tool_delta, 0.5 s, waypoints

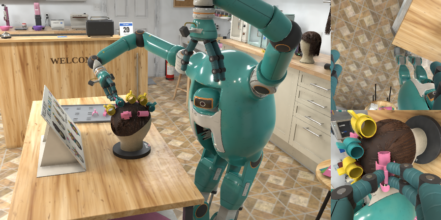R -226 487 1537, 51 54 -67, -20 83 52, 1, tips 0 -9 145, 12 9 146, -12 9 147. L 107 226 970, 0 100 0, -61 0 79, 126, tips 0 75 145, 12 -74 147, -12 -74 147. Base. Camera 722, 1 34 94, 100 -2 0

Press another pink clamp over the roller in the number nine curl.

R501499528503499499499t500510495i500492496m500492496 L500500500500500500500 B500500500
